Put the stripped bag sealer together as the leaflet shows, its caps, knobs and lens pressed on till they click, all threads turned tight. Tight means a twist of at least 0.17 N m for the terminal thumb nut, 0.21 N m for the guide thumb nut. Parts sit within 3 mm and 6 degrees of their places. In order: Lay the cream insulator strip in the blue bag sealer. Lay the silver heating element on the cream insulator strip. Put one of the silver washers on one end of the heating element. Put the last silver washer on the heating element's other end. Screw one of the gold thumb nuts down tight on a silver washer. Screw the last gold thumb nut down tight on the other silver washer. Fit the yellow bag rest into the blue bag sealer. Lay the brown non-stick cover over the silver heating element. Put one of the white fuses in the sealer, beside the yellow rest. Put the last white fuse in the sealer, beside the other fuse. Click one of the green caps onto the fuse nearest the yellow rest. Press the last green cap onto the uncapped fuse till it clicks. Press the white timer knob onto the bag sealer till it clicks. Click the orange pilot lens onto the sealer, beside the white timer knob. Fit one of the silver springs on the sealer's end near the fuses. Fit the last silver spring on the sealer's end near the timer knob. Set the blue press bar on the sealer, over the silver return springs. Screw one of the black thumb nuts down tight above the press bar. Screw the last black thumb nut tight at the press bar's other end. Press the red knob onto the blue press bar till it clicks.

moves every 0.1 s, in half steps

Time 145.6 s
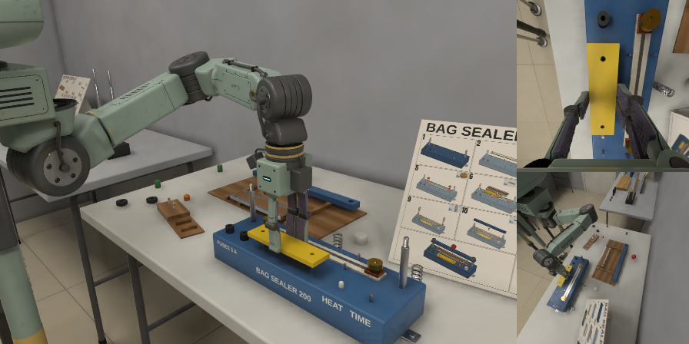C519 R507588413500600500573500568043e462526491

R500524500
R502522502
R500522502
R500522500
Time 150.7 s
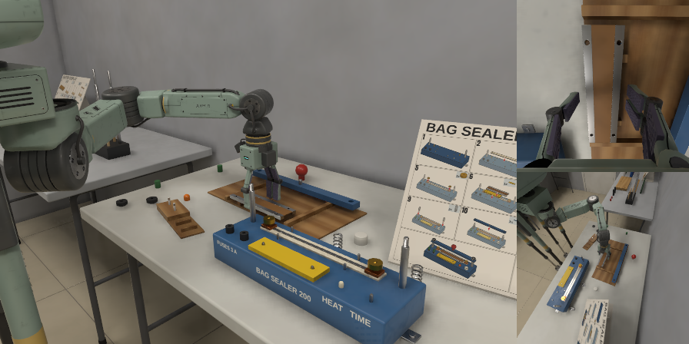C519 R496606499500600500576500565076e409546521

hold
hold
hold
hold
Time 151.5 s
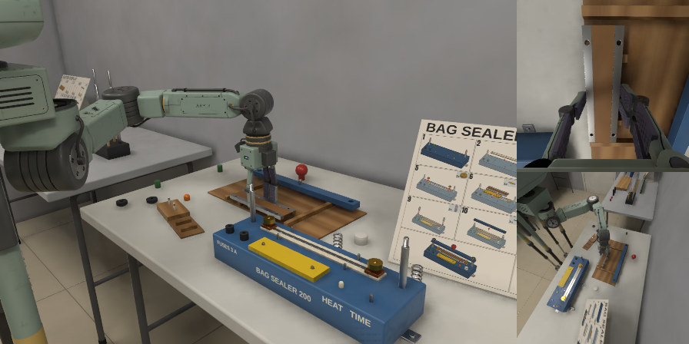C519 R496606499500600500576500565053e409546521

hold
hold
hold
hold
hold
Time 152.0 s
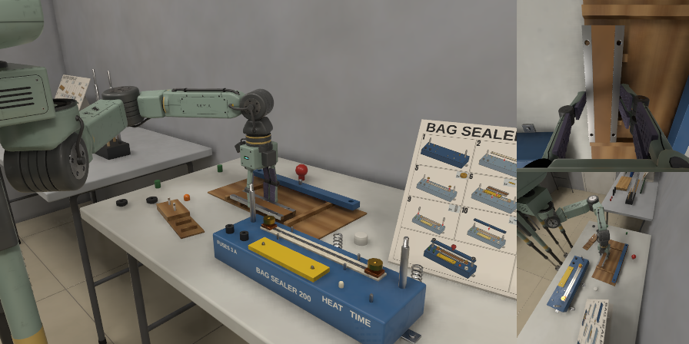C519 R497606498500600500576500565053e409546521

hold
R503484497
R509466486
R528452459
R541452433e560468487
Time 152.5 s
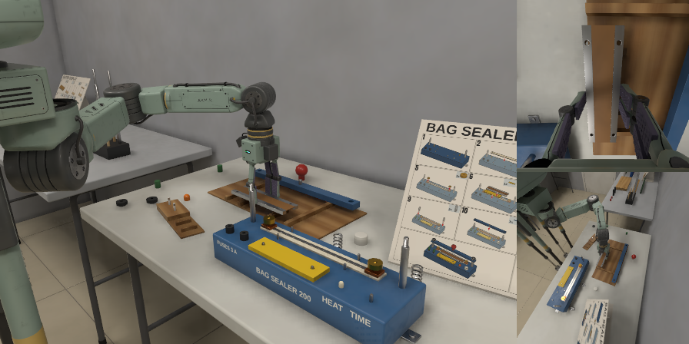C519 R499600495500600500575500566053e412543520

R553458418e578468480
R556466412500498500500e581474477
R553470409e582482473
R549470408e579478468
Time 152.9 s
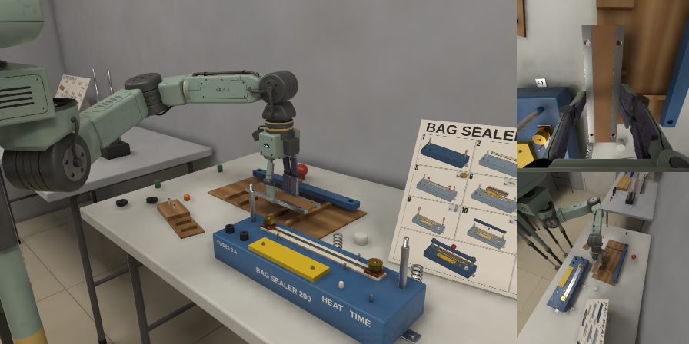C519 R510592477500600500575500566053e429538515

R544468405e573476465
R541468400e574478461
R533468399500498500500e568480460
R525470399e562480459
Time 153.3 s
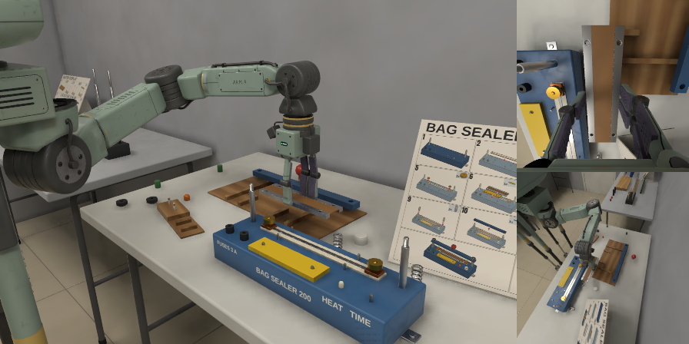C519 R518586457499600500575500567053e444533507

R519468398e559476454
R515468395e558476451
R511474396500498500500e554478451
R509482395e552482448
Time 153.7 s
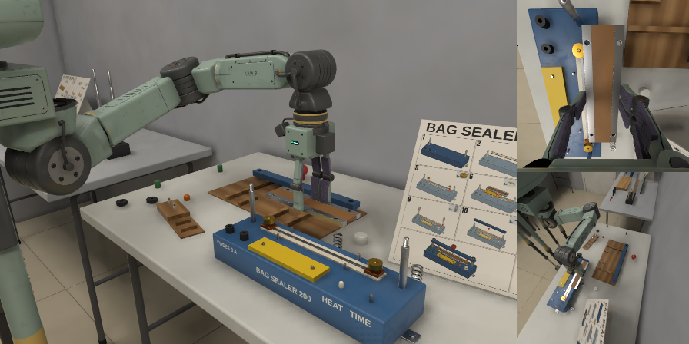C519 R521580435500600500574500567053e456528497

R507508413
R505534440
R503546466
R501542488
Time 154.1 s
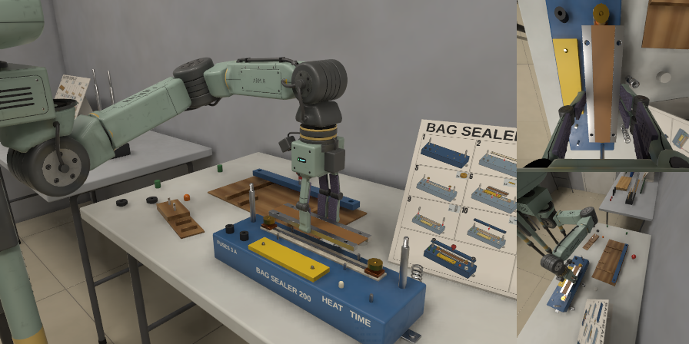C519 R522585422499600501574500568053e464529490

R498528498
hold
hold
hold
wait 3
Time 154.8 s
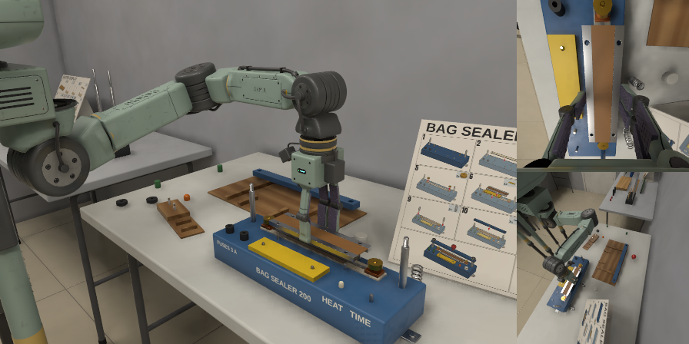C519 R522588421500600500574500568053e464531490

R500510502
R500518502500498500500e497502505
R500522502
R500520500
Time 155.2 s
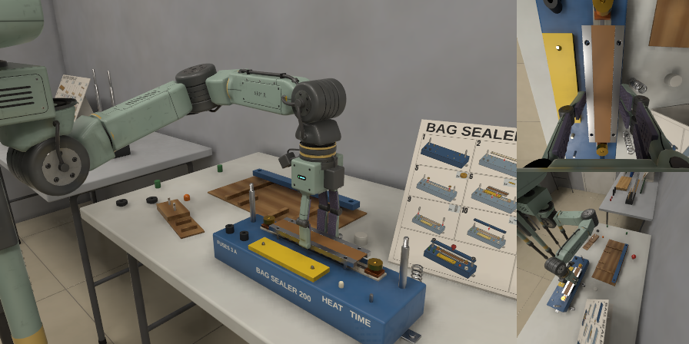C519 R522592422499600500573500568053e464532491

R500522500
R500520500
R500512500
hold
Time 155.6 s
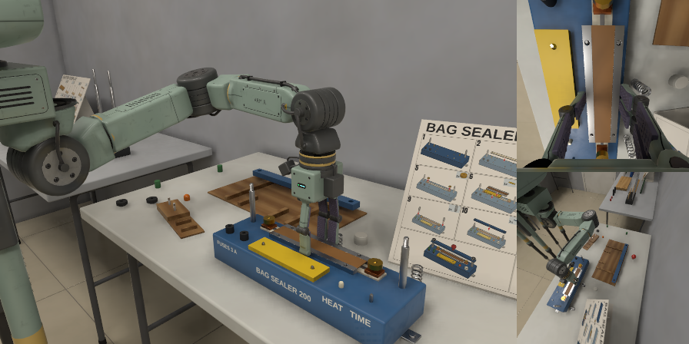C519 R522595422500600500573500568053e464534491

R500502500500500500500
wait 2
R500502500500500500510
R500502500500500500506
hold
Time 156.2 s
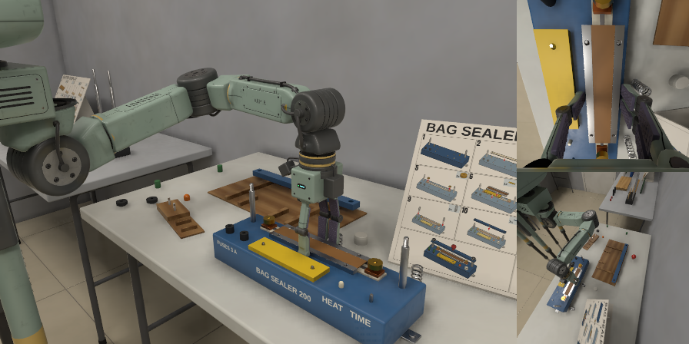C519 R522595422500600500573500568059e464534491

hold
R498488500
R494470501
R471458502500500500469e481476510
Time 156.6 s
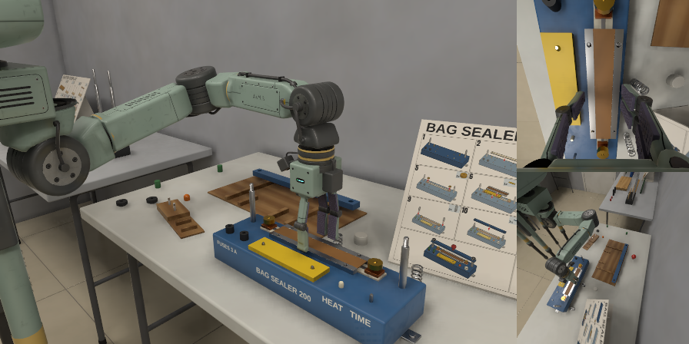C519 R521591422500600500573500568058e464533492

R436456504e462468524
R407466506e449474538
R395482510e443482543
R391494519e436492547
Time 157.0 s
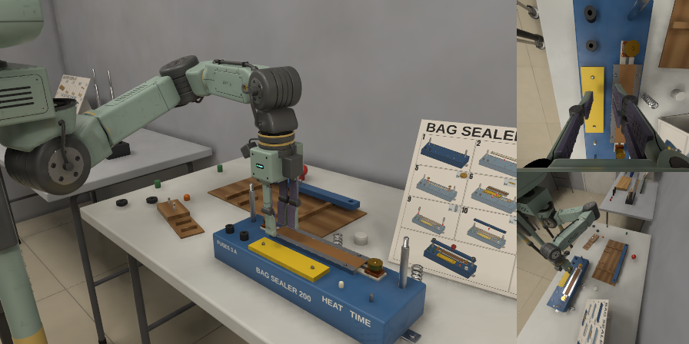C519 R505586423501600500573499568032e455528498

R396498534e425496551
R398496551e410502556
R408496566e399510557
R418496574e392518554
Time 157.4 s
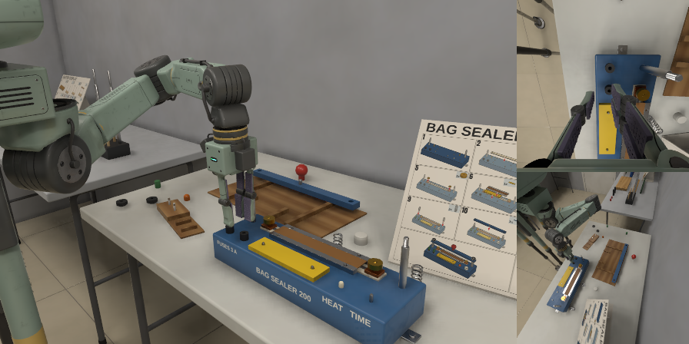C519 R482585434501600500573499568028e437528510

R424496584e380524551
R429496589e376530542
R432498594e369536535
R436498594e370538522
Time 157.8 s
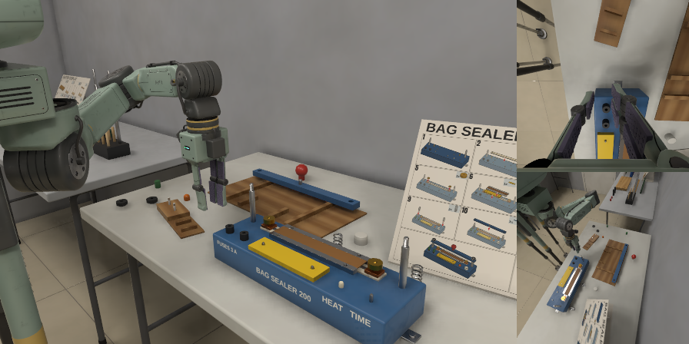C519 R468584453501600500573500568028e411534519

R438496595e366534511
R438496595e358508493
R438496597e359500481
R439496597e362488467
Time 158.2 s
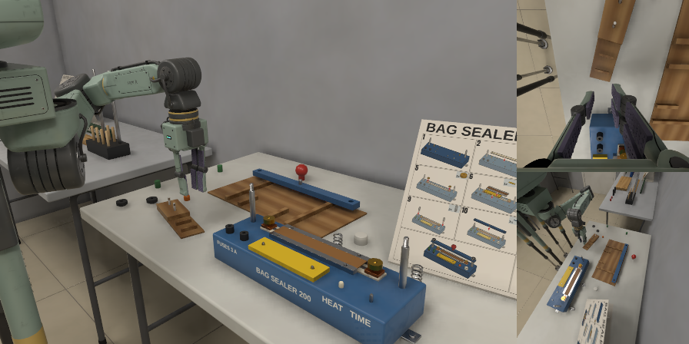C519 R457583469500600500573500568028e383538519

R439496597e377502462
R440498593e391496455
R440502595502502500500e398498451
R450512579e425506461
